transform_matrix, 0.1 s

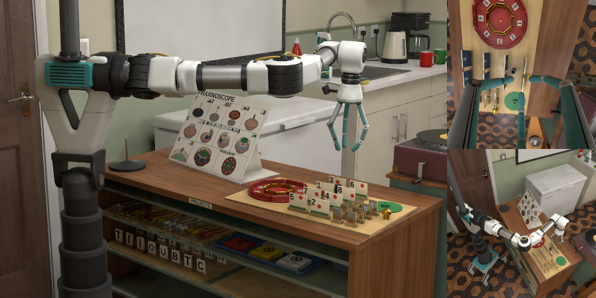R 377 -739 994, 3 4 -100, 65 -76 -1, 40, tips 0 -26 200, 23 13 200, -23 13 200. Base. Camera -1827 -902 1543, 94 24 -25, 24 -97 0
matrix: 0.757 0.653 0.031 0.377 0.651 -0.758 0.042 -0.739 0.051 -0.012 -0.999 0.994; gripper: 0.040; thumb: 0.000 -0.026 0.200; index: 0.023 0.013 0.200; middle: -0.023 0.013 0.200
base: 0.000 0.000 0.000

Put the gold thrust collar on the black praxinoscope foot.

matrix: 0.957 0.289 0.023 0.384 0.288 -0.957 0.031 -0.755 0.031 -0.023 -0.999 0.988
